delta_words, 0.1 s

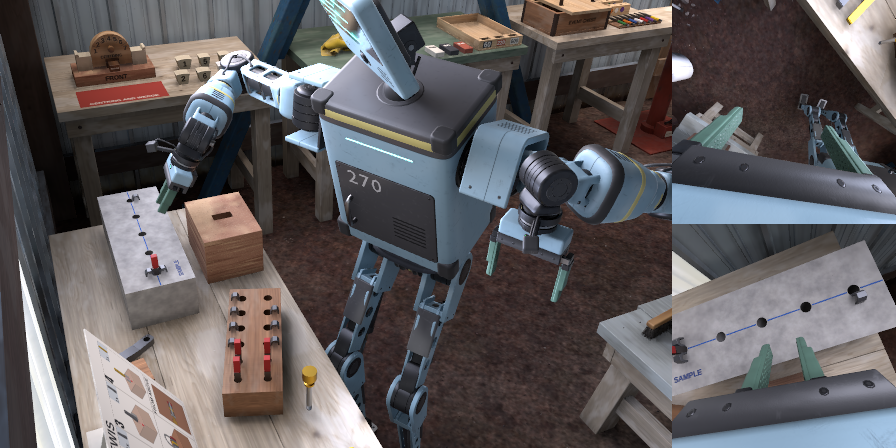R -414 929 1431, -47 87 -17, -31 2 95, 34. L 355 734 915, 0 100 0, -81 0 58, 110. Base. Camera 1095, 2 56 83, 100 -3 0

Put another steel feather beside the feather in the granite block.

R right 34 down 1 near 41 tipaway 1 cw 2 tipright 4 L down 1 tipaway 0 B500500500
